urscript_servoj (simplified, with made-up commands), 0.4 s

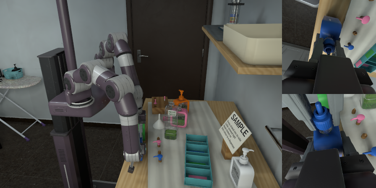R joints 35 63 25 88 -133 -63 3, 331 -199 75, -10 87 -49, 99 12 0, 58. L joints -54 53 4 89 -1 34 153, 329 -185 136, 0 0 -100, 99 15 1, 31. Torso joints 839. Base. Camera 518 -1069 742, -16 90 -40, 99 17 -3
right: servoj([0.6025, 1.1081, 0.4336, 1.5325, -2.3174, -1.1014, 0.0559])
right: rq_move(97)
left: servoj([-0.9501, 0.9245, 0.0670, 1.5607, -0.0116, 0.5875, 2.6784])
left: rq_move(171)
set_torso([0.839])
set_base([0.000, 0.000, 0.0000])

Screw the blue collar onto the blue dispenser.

right: servoj([0.6025, 1.1091, 0.4333, 1.5317, -2.3179, -1.1026, 0.0568])
right: rq_move(125)
left: servoj([-0.9486, 0.9327, 0.0680, 1.5540, -0.0121, 0.5861, 2.6566])
left: rq_move(255)
set_base([0.000, 0.000, 0.0001])
